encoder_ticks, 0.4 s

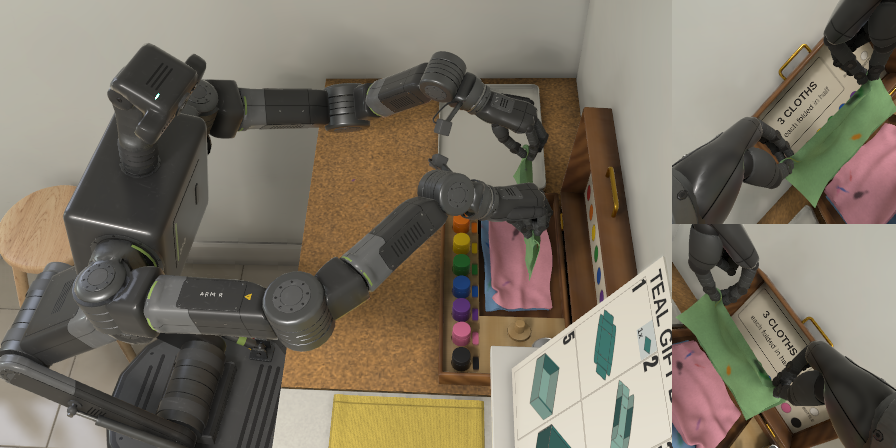R joints 107 6 -86 59 -119 51 -150, 727 64 217, 34 3 -94, 81 49 31, 0, tips 15 37 126, 23 49 125, 6 52 126, -10 43 56, -22 42 51. L joints 74 29 -28 85 33 -78 13, 706 249 216, 34 4 -94, -93 16 -33, 0, tips 17 -41 123, 23 -56 125, 6 -56 124, -10 -43 56, -22 -42 51. Torso joints 175. Base. Camera 679 -944 1433, -19 61 -77, 98 19 -8
3270,2113,1071,2717,691,2630,347,0,15,37,126,23,49,125,6,52,126,-10,43,56,-22,42,51,2896,2378,1729,3020,2428,1156,2192,0,17,-41,123,23,-56,125,6,-56,124,-10,-43,56,-22,-42,51,175,0,0,2048

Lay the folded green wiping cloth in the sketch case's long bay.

3252,2094,1067,2663,689,2593,320,0,16,57,120,22,45,123,6,46,123,-10,43,56,-21,42,51,2888,2365,1723,2981,2413,1204,2180,0,17,-47,121,22,-52,124,6,-53,123,-11,-43,56,-22,-42,51,175,0,0,2048
